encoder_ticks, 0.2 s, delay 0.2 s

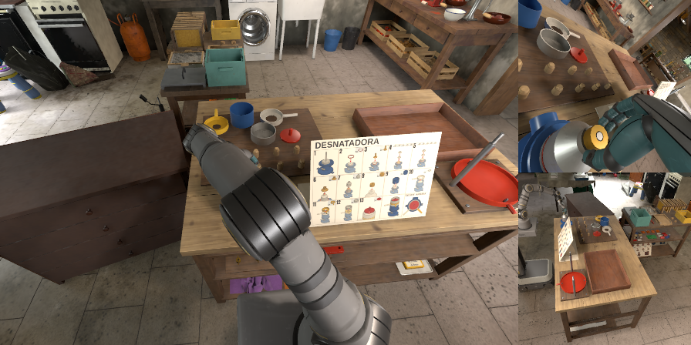R joints -56 33 -32 89 -23 64 101, 498 153 197, 0 -1 -100, 48 -88 0, 38, tips 13 14 104, 17 64 105, 4 64 105. Torso joints 571. Base. Head -6 49. Camera 17 152 741, 66 -7 -75, -10 -99 0
1408,2423,1689,3062,1787,2780,3193,38,13,14,104,17,64,105,4,64,105,571,0,0,2048,1982,2603

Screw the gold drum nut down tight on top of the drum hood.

1419,2289,1710,3241,1676,2525,2984,36,13,15,104,17,63,105,4,64,105,571,0,0,2048,1982,2603
